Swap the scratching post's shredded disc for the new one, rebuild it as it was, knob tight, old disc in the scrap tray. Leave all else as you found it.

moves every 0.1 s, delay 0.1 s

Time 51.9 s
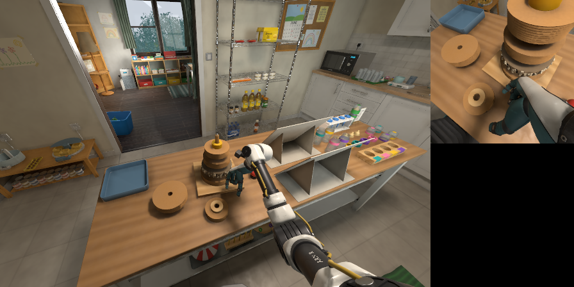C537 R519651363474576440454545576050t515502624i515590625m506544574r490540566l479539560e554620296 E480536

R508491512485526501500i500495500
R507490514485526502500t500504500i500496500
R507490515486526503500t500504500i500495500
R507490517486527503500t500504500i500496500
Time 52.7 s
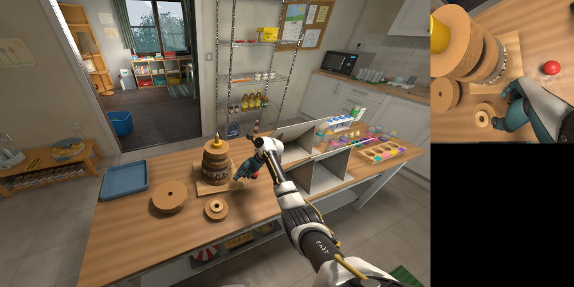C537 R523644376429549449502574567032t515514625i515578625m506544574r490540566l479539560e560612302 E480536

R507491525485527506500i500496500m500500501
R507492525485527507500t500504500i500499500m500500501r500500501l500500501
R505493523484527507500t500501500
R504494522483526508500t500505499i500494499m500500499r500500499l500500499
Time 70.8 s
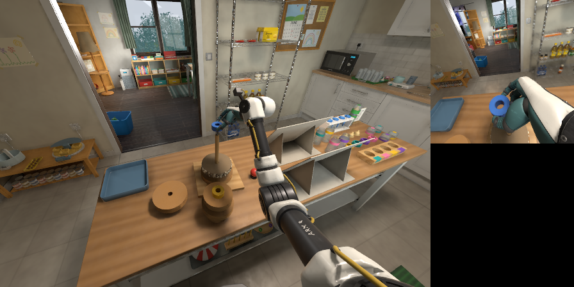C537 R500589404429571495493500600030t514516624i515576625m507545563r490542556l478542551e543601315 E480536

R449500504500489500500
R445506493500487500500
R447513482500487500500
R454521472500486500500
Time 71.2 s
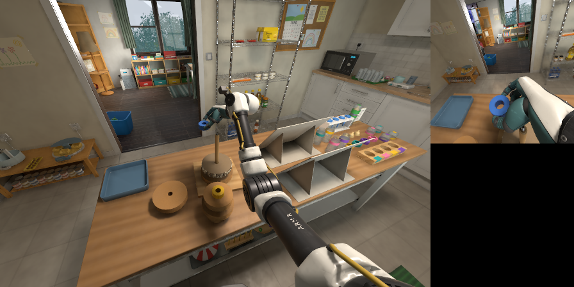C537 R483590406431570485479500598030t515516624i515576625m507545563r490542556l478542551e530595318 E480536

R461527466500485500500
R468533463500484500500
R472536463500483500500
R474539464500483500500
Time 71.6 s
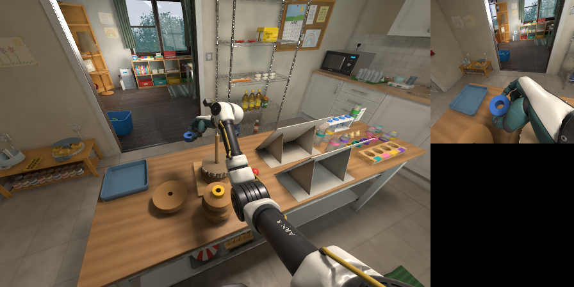C537 R468600394435571472461500592030t515516624i515576625m507545563r490542556l478542551e522600313 E480536

R474540465500484501500
R475541466500485500500
R474542467500485500500
R473542469500486500500
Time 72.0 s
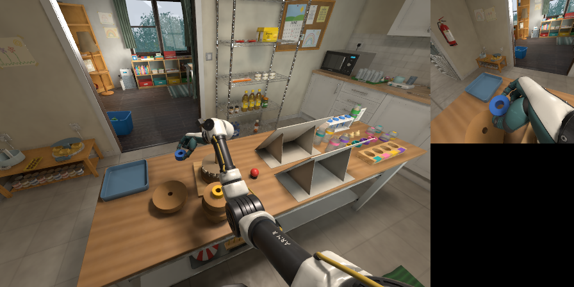C537 R459616381442570459442500582030t515516624i515576625m507545563r490542556l478542551e519608307 E480536

R473544471500487500500
R474545473500488500500t502512499r500501500
R476547475500488500500
R482548480500490500500
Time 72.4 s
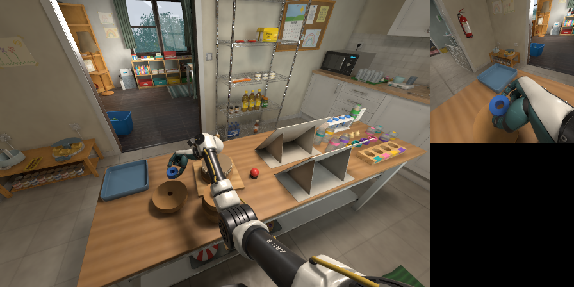C537 R449633370450570449429500570030t515516624i515576625m507545563r490542556l478542551e513611302 E480536

R488547485501492500500
R495539492501496500500
R498529496
R500515499
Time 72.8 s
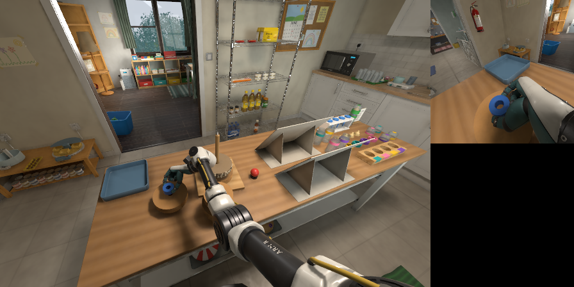C537 R445651363456570444421500562030t515516624i515576625m507545563r490543556l478542551e511610301 E480536

R500505499
hold
hold
hold
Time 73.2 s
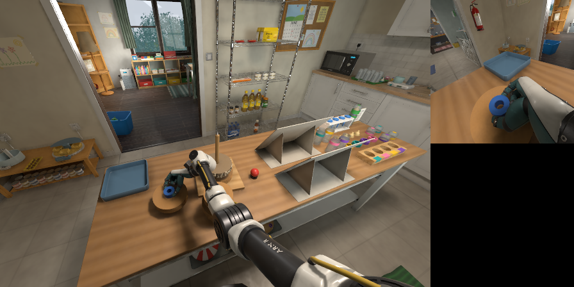C537 R445655364456570444421500562030t515516624i515576625m507545563r490543556l478542551e511609302 E480536

Rt500506499i500494499
Rt500501500i500499500
Rt500498500i500502500
Rt500496500i500504500
Rt500491500i500509500m500499503r500499502l500499501
Rt500493500m500499507r500500504l501498505
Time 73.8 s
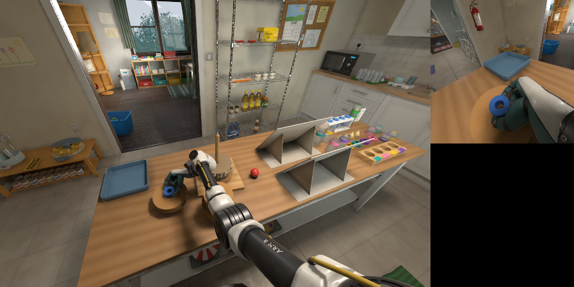C537 R445655364456570444421500562034t515513624i515579625m507545563r490543556l478542551e511610302 E480536

Rt500496500m500498507r500499504l500499503
Rm500500506r500498506l501498505
R502494503m500500505r500498505l500499504
R507486509r500499504
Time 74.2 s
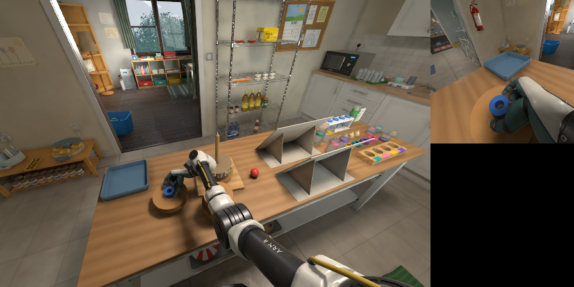C537 R445655364456570444421500562043t515507624i514587625m507543570r490541561l478540555e511610302 E480536

R514476515499503498500t500501500i501499500l500500502
R519470517497507495500r500500502
R519468513495513491500t500503500i501497500r500500501
R518470505493518487500t500507500i500492500m500500498r500500499l501500499
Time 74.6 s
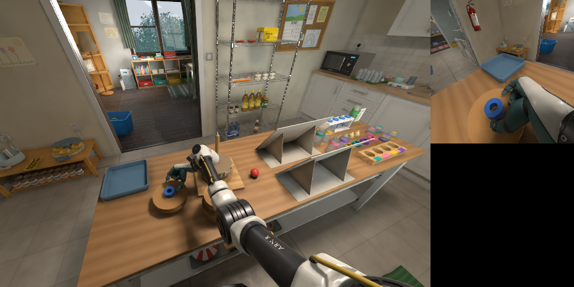C537 R449648368455571445424503565042t515507624i515586625m507543574r490540565l478539559e513608304 E480536

R517473496491522485500t500502500i500497500m500500501r499500500l501500501
R518474491490524484500t500506500i500494500m500500499r500500499l501500500
R520475490490524484500t500499500i500502500m500500501r500500501l500500501
R523477491489524485500
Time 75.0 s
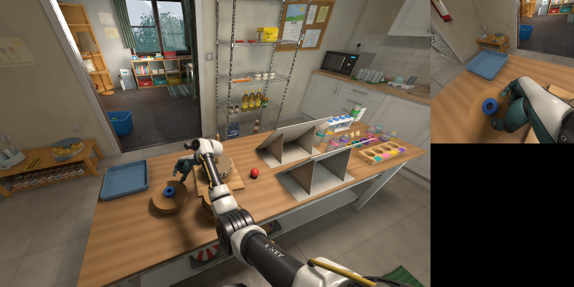C537 R456638369454573449446522581035t515512624i515580625m507543574r490540565l479539559e512614298 E480536

R527479494488525487500t500499500i500501500
R532482499487525490500
R538484506486526493500t500503500i500497500
R543486513485526496500t500508500i500493500m500500499r500500498l500500499
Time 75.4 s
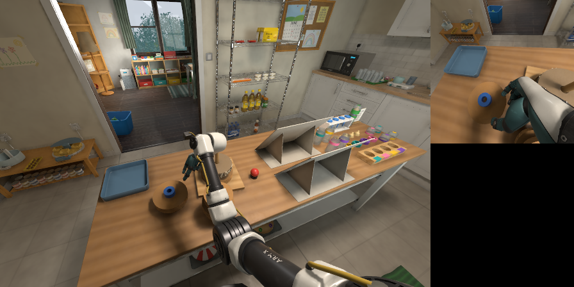C537 R466631368451574454479541589035t515512624i515581625m507543574r490540566l479539559e511616296 E480536

R548488520485526500500t500502500i500498500m499500500r500499500l501500500
R551490524485525503500t500506499i500494499m500500499r500500499l500500499
R554493525486525505500t500499500i500501500m500500501r500500501l500500501
R554495525486524507500
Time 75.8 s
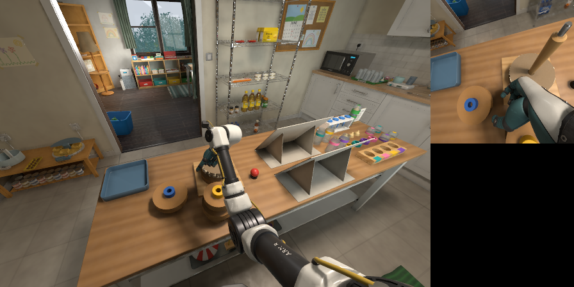C537 R483626375437566459509558581028t515517624i515576625m506543573r490540565l479539559e524614302 E480536

R555498524486524509500t500499500i500501500
R555501521485524510500t500501500
R553506517486525510500t500503500i500497500
R550511513486525510500t500508499i500493499m500500498r500500498l501500498
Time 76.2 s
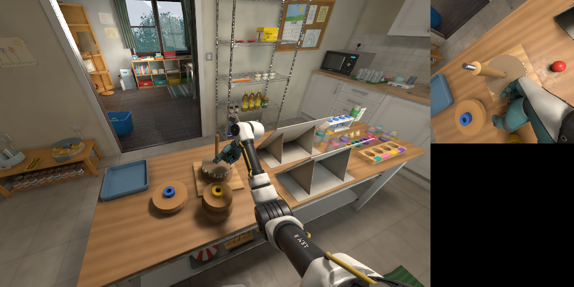C537 R503625385420552471525574562028t515517624i515576625m506543574r490540566l478539560e543611307 E480536

R545518508486525510500t500502500i500499500m500501500r499500500l501500500
R539523506486525510500t500506499i500495499m500500499r500500499l500500499
R532529503486525511500t500497501i500503501m500500501r500500501l500500501
R525532502486525511500
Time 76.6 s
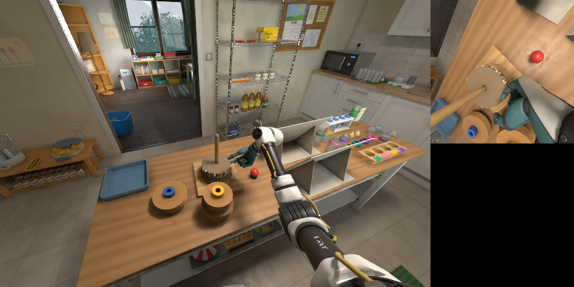C537 R520631390407537491531587538021t515522624i515572625m506544573r490540565l479539559e559610304 E480536

R516534501486524512500
R507534502486524513500
R497532503487522513500
R490528504489520513500
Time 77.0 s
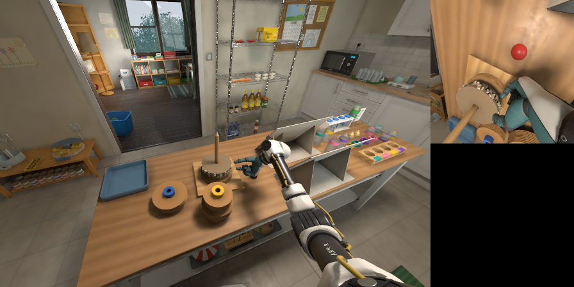C537 R527644393404522516524596511025t515519625i515574626m506544574r490540566l479539560e566613299 E480536

R489519503492515511500
R493509501496509506500
hold
hold
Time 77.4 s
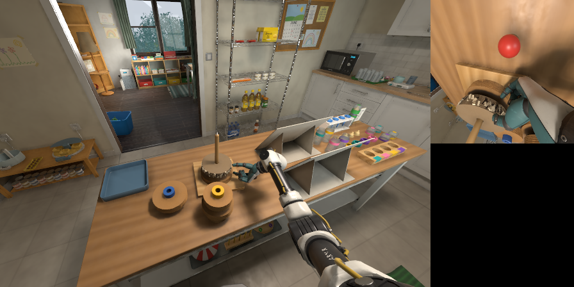C537 R524652395407512534511599496025t515519625i515574626m506544574r490540566l479539560e564616297 E480536

hold
hold
R495498501
R490497503
R485497505
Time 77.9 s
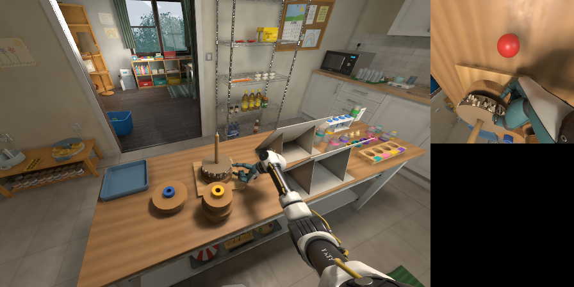C537 R524652395407512534511599496025t515519625i515574626m506544574r490540566l479539560e563616297 E480536

R485497505500500499500
R485499504
R486498503
R490498501
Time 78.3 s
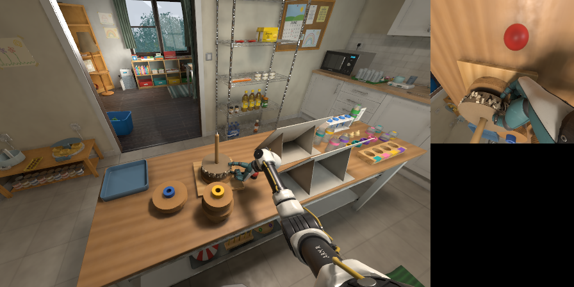C537 R519652397407512534512599496025t515519625i515574626m506544574r490540566l479539560e559616299 E480536

R495499500i499501500
hold
Rt500507500i500495500
Ri500495500
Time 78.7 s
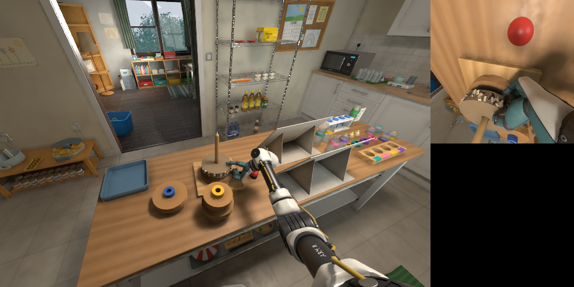C537 R516652398407513534512599496024t515519625i515573625m506544574r490540566l479539560e556616300 E480536

Ri500495500
Rt500501500i500495500
Rt500503499i500498500
Rt501510497i501493498m500500499r500500499l500500499
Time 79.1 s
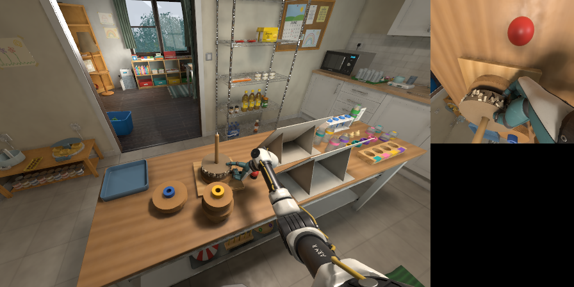C537 R516652398407512534512599496018t515523625i515568626m506544574r490540566l479539560e556616300 E480536

Rt501517495i502488496m500500497r500500497l500500497
Rt501520495i502483495l501500497
Rt501518495m500500497r500500497
Rm500500497r500500497l501501498
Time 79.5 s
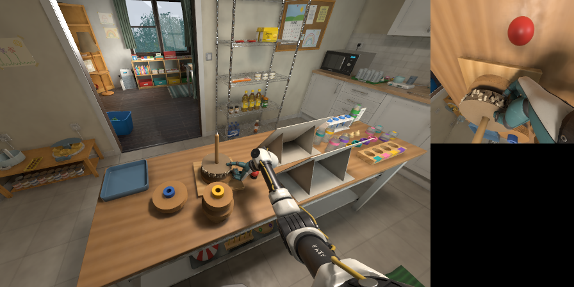C537 R516652398407512534511599496015t515526624i515567625m506544572r490540564l479539557e556616300 E480536

R500497499m500500497l501501498
R500490499501500502500m500500497r500500497l500500498
R500480499502500504500m500500497r500500497l500500498
R500466499502500504500
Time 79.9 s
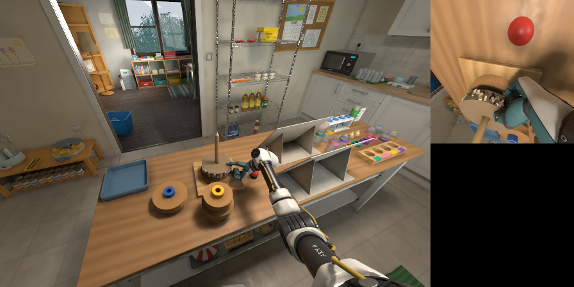C537 R516651398407512534511599496014t515526624i515567625m507544568r490540561l479540555e557616300 E480536

R499456498m500500497r500501498l500501498
R499448498
R499446498
R499445499t501517496m500501498r500501499l500501499
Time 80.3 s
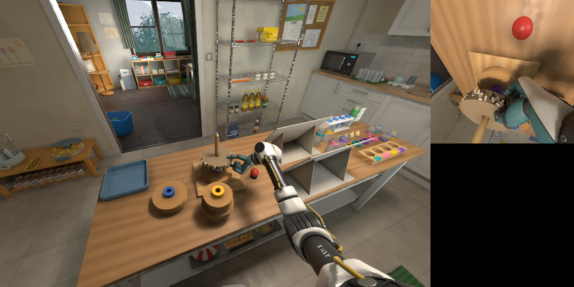C537 R516637398407508535508600497015t515526624i515567625m507544565r490541558l478541552e561614299 E480536

R499446499
R499445499
R499445499r499501499l500500499
R499444499
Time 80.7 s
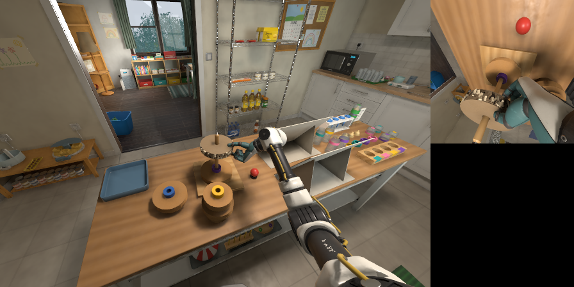C537 R516617398407508535508600497015t515526624i515567625m507545563r490541557l478542552e564610303 E480536

R499446498
R500451498
R499459498
R499474499
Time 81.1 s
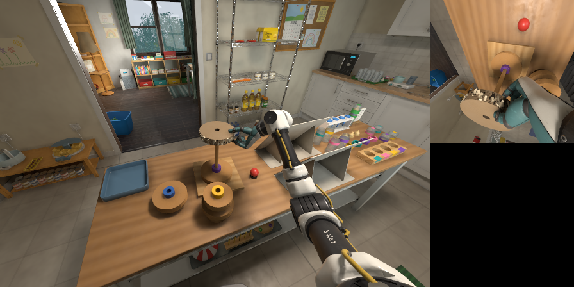C537 R516598398407508535508600497015t515526624i515567625m507545563r490542556l478542551e565603308 E480536

hold
hold
hold
hold
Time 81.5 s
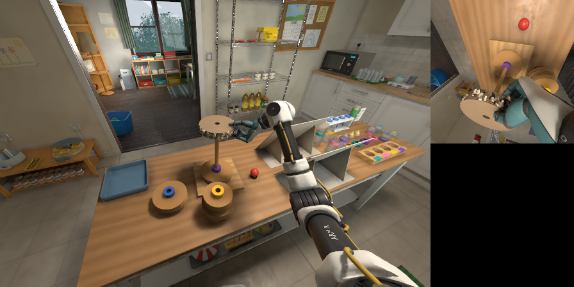C537 R516591398406508534508600497015t515526624i515567625m507545563r490542556l478542551e565601310 E480536

R499486498
R499474498
R499464498
R500466498
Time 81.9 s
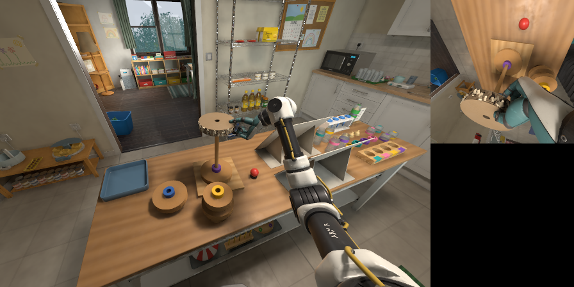C537 R516586398406508535507600497015t515526624i515567625m507545563r490542556l478542551e564599311 E480536

R500476499
hold
hold
hold
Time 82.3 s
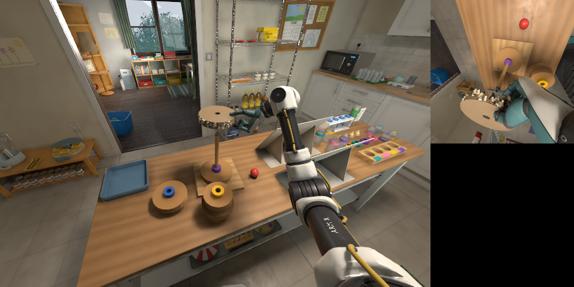C537 R516579398406508534508600497015t515526624i515567625m507545563r490542556l478542551e563595314 E480536

R499498498
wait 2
B500500501
B499504508
B498510522
B496516538
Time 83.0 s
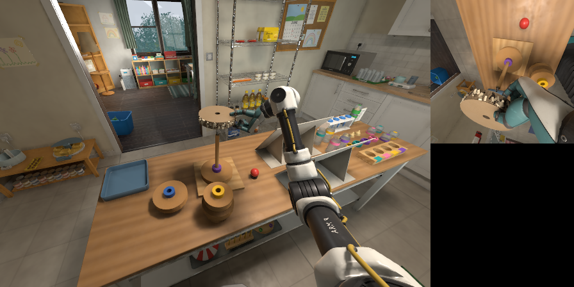C537 R516579398406508534507600497015t515526624i515567625m507545563r490542556l478542551e563595314 E480536

B494522552
B492527563
B491531571
B491532575
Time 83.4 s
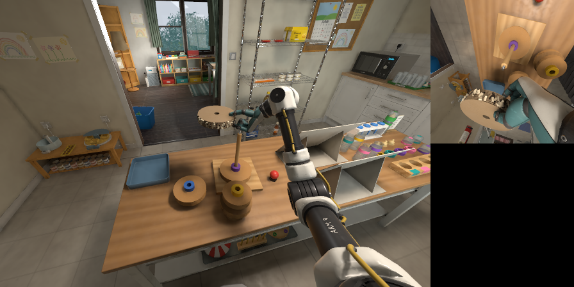C537 R515579398406508534507600497015t515526624i515567625m507545563r490542556l478542551e562595314 E480536

B491532574
B492530570
B492526562
B494521550
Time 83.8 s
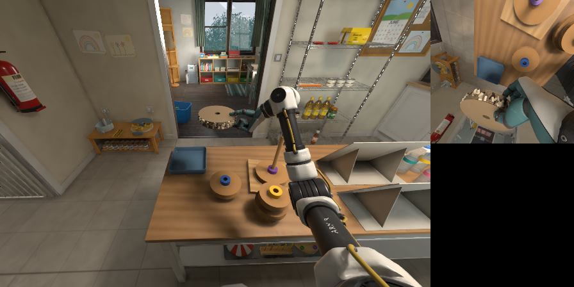C537 R517579398406508534508600497015t515526624i515567625m507545563r490542556l478542551e564595314 E480536

B496515536
B498508520
B501503510
B506503514
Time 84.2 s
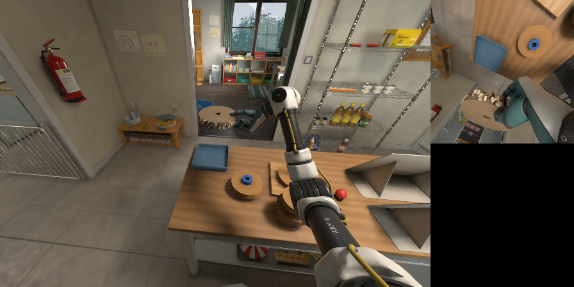C537 R517579398407508535508600497015t515526624i515567625m507545563r490542556l478542551e565595315 E480536

B512506528
B517509545
B522512558
B527515568
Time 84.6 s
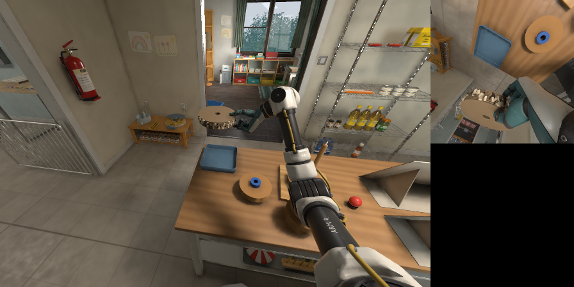C537 R516579398406507535507600498015t515526624i515567625m507545563r490542556l478542551e561595315 E480536

B529517573
B529517574
R500498498 B527516573
B525514567
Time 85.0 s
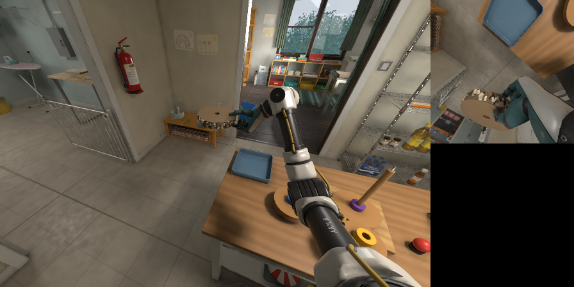C537 R516579398406508534508600497015t515526624i515567625m507545563r490542556l478542551e563595314 E480536

B522512559
B518509545
B512506532
B506503515
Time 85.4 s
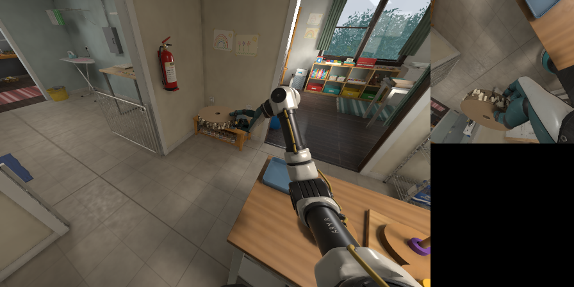C537 R517579398406508534508600497015t515526624i515567625m507545563r490542556l478542551e564595313 E480536

hold
hold
hold
hold
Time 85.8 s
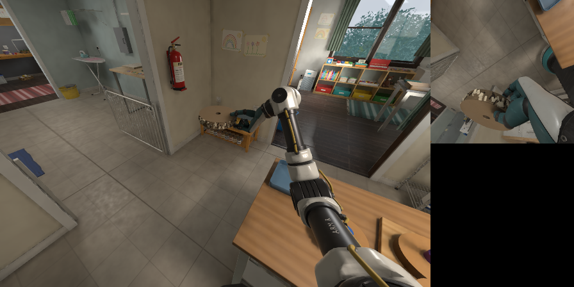C537 R517579398406508535507600498015t515526624i515567625m507545563r490542556l478542551e564595314 E480536

hold
R498498499 B501501499
R500498498 B505506495
Rt500517495i503483495r500501499 B512514489
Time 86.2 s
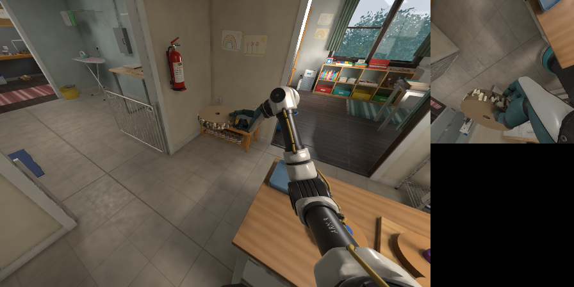C537 R516579398406508534507600497015t515526624i515567625m507545563r490542556l478542551e563595314 E480536

B519524482
B526532476
B532539470
B538544466
